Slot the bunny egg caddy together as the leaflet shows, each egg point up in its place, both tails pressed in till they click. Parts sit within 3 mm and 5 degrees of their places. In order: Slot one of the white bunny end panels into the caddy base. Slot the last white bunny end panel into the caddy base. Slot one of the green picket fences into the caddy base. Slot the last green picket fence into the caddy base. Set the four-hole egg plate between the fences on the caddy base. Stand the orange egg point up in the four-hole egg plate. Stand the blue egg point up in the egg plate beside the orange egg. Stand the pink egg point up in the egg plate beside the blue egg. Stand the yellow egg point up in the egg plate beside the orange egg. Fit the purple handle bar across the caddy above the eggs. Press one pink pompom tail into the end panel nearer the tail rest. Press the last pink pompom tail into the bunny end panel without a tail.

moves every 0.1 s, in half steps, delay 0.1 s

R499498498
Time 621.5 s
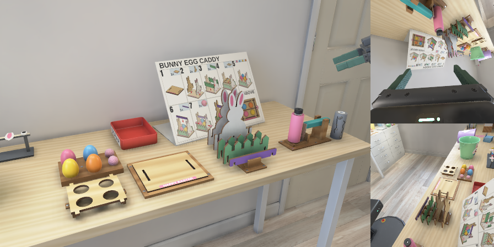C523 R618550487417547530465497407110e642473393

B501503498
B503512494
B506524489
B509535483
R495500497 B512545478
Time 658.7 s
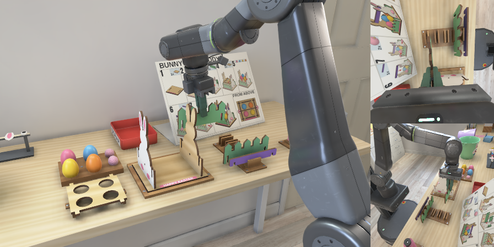C523 R511587466516598507542500409006e541497384

R401500451
R406502453
R416510457
R440524468
R466534479
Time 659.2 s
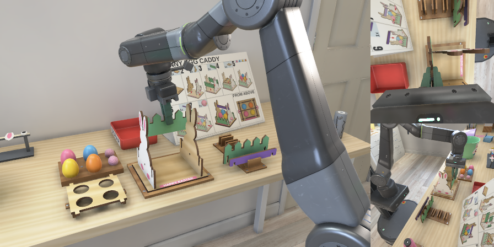C523 R485588454516598507543500410006e530499381

R486532490
R496522495
hold
R501502498
hold
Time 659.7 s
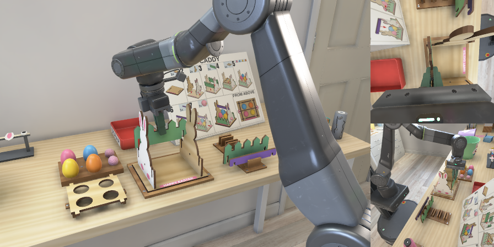C523 R482595452515599507542500409006e526501381

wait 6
R504498501
hold
hold
hold
R502508499
R502518499
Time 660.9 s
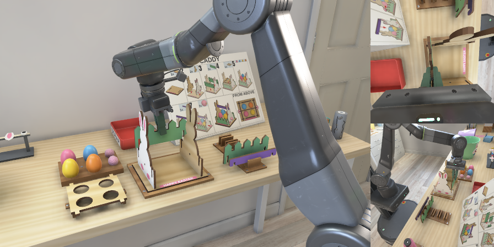C523 R482595452515599507543500409006e526501381

R502530499
R502534499
R502532499
R502528499
R502526499
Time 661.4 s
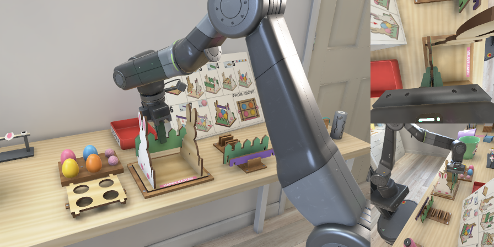C523 R483603452516599507542500409006e524503383

R502526499
R502524499
R502520499
R504512499
hold
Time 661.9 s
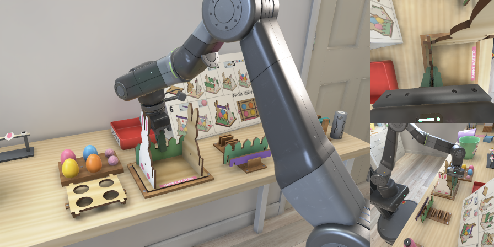C523 R482610452515599507542500409006e522505385

hold
hold
R502498499500500500517
hold
hold
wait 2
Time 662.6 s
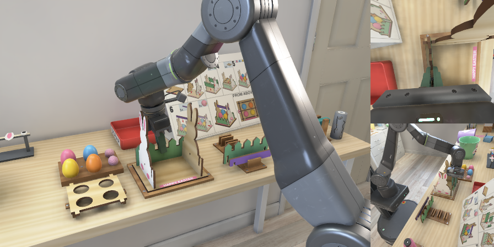C523 R482610452515599507543500409011e522505385

hold
hold
hold
R502470499
R501438502
R503412503
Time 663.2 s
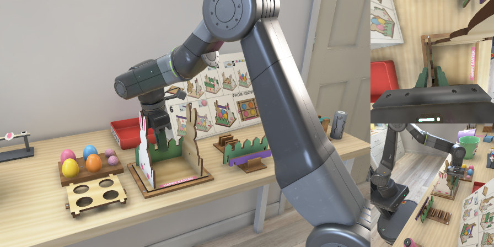C523 R482606452515599507543500409023e523504385

R511406507
R535418519
R564442533
R584468541
R593488543
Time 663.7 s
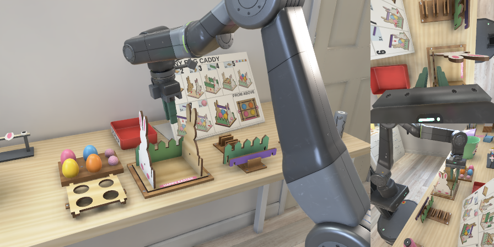C523 R492586458515599507543500409023e531499381

R599496537
R602494525
R603488502
R603490481
R600502471
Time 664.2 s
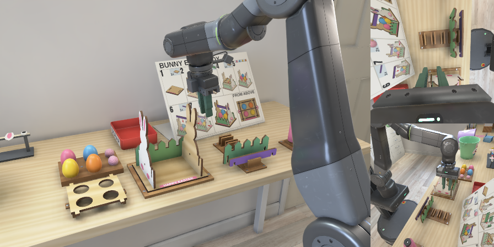C523 R519584464515599507543500410023e543495381

R595520469
R585534470501500498500
R573540473
R554532479
R535520485
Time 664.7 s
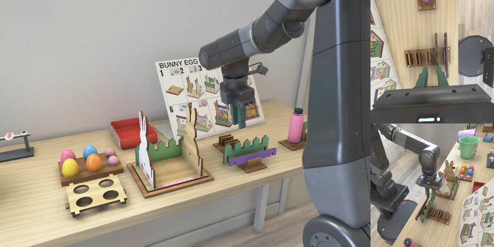C523 R542592457516598508543500410023e554491374

R517510493
hold
hold
hold
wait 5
R499500498
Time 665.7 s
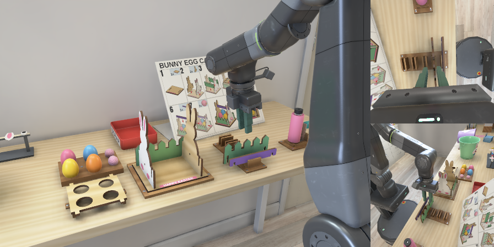C523 R545594456516598508543500410023e555490373

hold
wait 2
R505522494
R510548493
R511560496
R511558501
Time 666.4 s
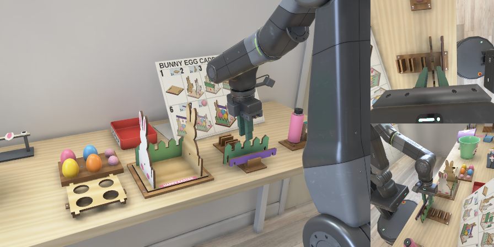C523 R546601455516598508542500409023e554491375

R509548501
R506532500
R504516499
hold
hold
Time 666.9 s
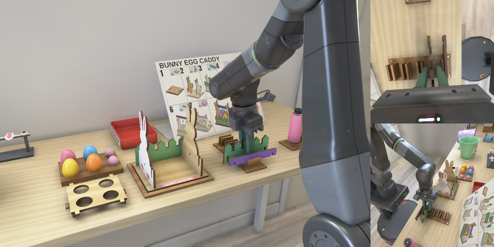C523 R548610455516598508543500410023e552493382

R499498498500500500478
hold
hold
hold
hold
hold
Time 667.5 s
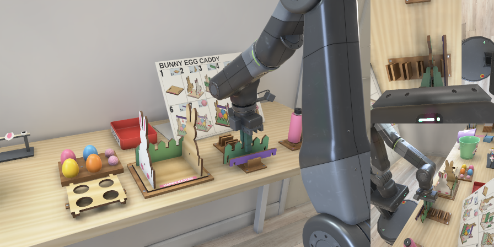C523 R548610455516598508543500410006e552493382

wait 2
R501470498
R499440496
R490418486
R478412475
R459426456
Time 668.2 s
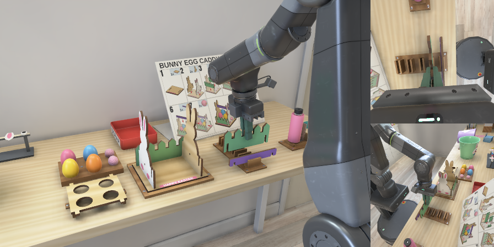C523 R546597454516598508543500410006e555491375

R440448441
R423470440
R413484447
R406494453
R403500456
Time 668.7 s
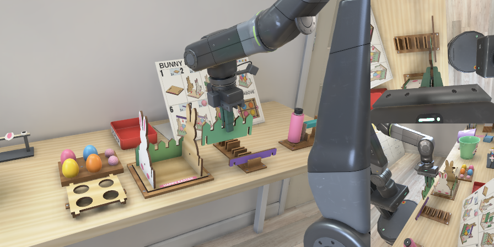C523 R527586439516598508543500410006e556488362

R402502455
R405502456
R410506459
R420514464
R443526478
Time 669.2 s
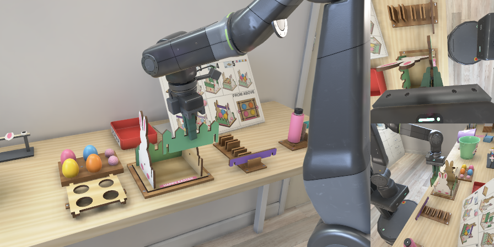C523 R502587428517598508543500410006e548489361

R469534488
R488532495
R495520497
R499510498
hold
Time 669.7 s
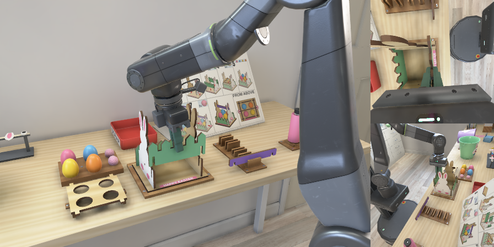C523 R495595425516598508543500410006e541491363

hold
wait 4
R499508498
R498518499500502500500
R498530499
R500536500
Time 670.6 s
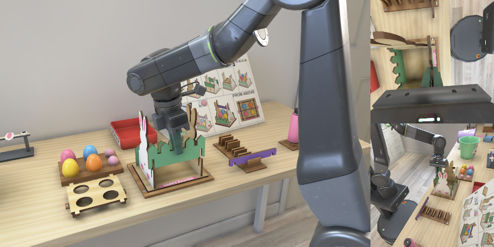C523 R495597425516598508542500409006e540491364

R502534499
R502528499
R502526499
R502526499
R502524499
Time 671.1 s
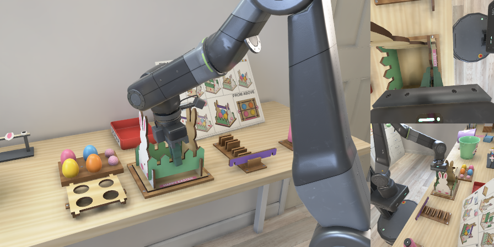C523 R494606425516598507542500409006e536493367

R502520499
R502512499
hold
hold
hold
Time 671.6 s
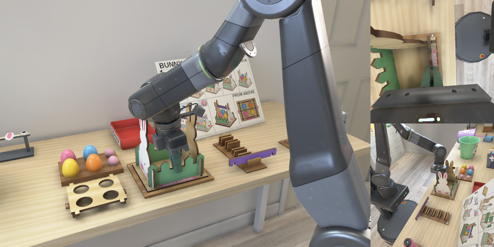C523 R494610425516598507542500409006e534494369

R501498498500500500517
hold
hold
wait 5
R502472499
R501444498500498500500
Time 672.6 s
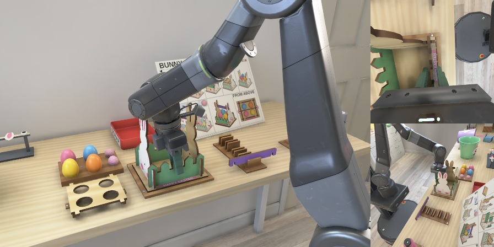C523 R494610425516598507542500409023e534494368

R501428483502488499500
R499432463504478499532
R498460438508464498500
R495490422510452497500
R491504417510446497500
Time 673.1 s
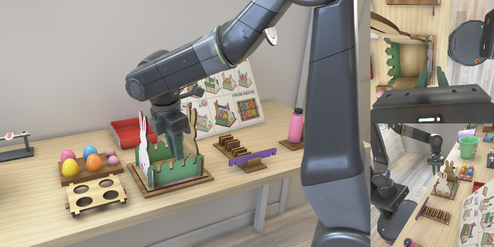C523 R494595418515598513556502417023e544489358

R485506423510446497500
R472508437509446495500
R460508452509446495500
R446510466508448498500
R437510478508448498500
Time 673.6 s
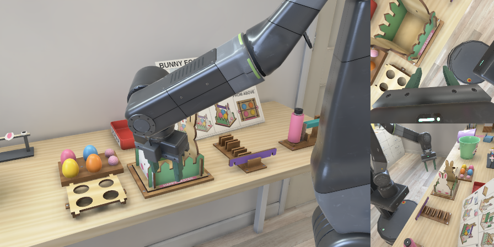C523 R486597398507595530592506461055e548487349

R426510489510446497500
R416512499510446497500
R410512507510446497500
R409510509510448497500
R413508510508450498500
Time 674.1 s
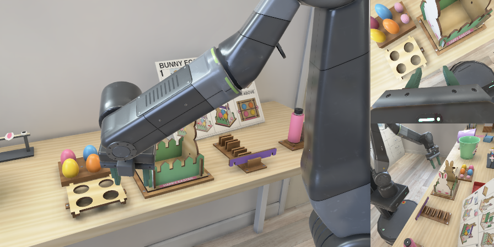C523 R466600396494592538600504506055e537490349

R421508509508456498500
R442506507506466500500
R464504505504478501500
R484500503502490501500
hold
